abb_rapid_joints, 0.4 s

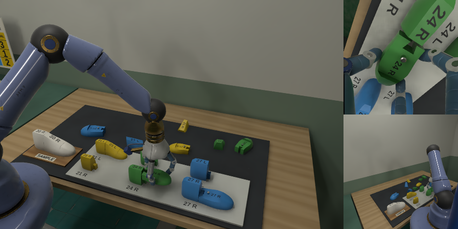R joints 31 39 -26 102 23 44 -70, 362 -365 66, 0 -1 -100, 100 4 0, 61, tips 0 -41 147, 32 18 146, -32 18 146. Torso joints 565. Base. Camera -279 -655 731, 80 29 -52, 34 -94 0
MoveAbsJ [30.5,39.2,-25.9,101.8,22.5,43.7,-70.3], vmax, fine, tool0;
g_MoveTo 60.5;
Set_thumb [0.0,-40.5,146.8];
Set_index [32.4,18.4,146.1];
Set_middle [-32.3,18.2,146.3];
Set_torso [564.7];
Set_base [0.0,0.0,0.0];

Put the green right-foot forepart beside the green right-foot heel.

MoveAbsJ [29.9,39.4,-26.1,102.1,22.4,43.7,-69.4], vmax, fine, tool0;
g_MoveTo 45.9;
Set_thumb [0.0,-28.5,143.8];
Set_index [26.4,10.4,144.1];
Set_middle [-24.8,9.6,143.6];
Set_base [0.0,0.1,0.0];
